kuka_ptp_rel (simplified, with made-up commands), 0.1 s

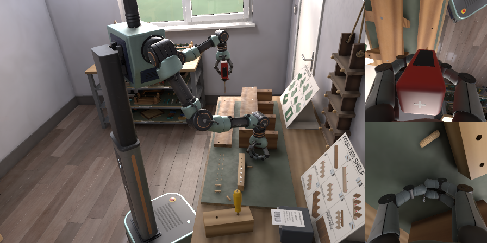R joints 10 21 67 22 -79 -123, 455 -408 822, 0 0 -100, -41 91 0, 0, tips 0 -8 129, 12 6 131, -12 5 131. L joints 49 -10 59 -4 -107 -29, 647 140 1090, 3 -4 -100, -82 57 -5, 35, tips 0 25 144, 12 -28 146, -12 -27 147. Torso joints 887. Base. Camera -380 -1300 1784, 37 78 -51, 87 -48 -10

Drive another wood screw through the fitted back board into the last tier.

R: PTP_REL {A1 0.43, A2 0.42, A3 -0.79, A4 0.40, A5 0.20, A6 3.08}
L: GRIP(20.1)
